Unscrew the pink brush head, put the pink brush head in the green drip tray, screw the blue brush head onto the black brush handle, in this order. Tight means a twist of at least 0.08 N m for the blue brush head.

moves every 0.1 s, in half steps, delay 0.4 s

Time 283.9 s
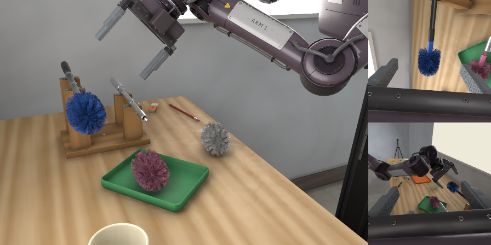C525 R506506506498507400402481501110e585518595 L471544417435570472565571528110e572544406

done
